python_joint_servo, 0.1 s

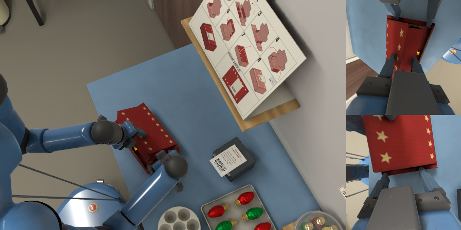R joints -16 5 97 28 -96 -77, 435 -3 78, -6 47 -88, 99 13 0, 84. L joints -31 -14 127 -16 -92 -56, 396 98 136, 45 6 -89, -89 -12 -45, 46. Torso joints 740. Base. Camera 289 -461 1479, 18 39 -90, 88 -48 -3
right.servo_j([-0.284, 0.086, 1.690, 0.488, -1.683, -1.342])
right.gripper.move(0.084)
left.servo_j([-0.535, -0.243, 2.223, -0.279, -1.604, -0.969])
left.gripper.move(0.046)
torso.move(0.740)
base.move(0.000, 0.000, 0.000)

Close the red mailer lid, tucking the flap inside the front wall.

right.servo_j([-0.293, 0.083, 1.667, 0.466, -1.661, -1.347])
left.servo_j([-0.581, -0.295, 2.194, -0.342, -1.486, -0.905])
left.gripper.move(0.045)
torso.move(0.739)
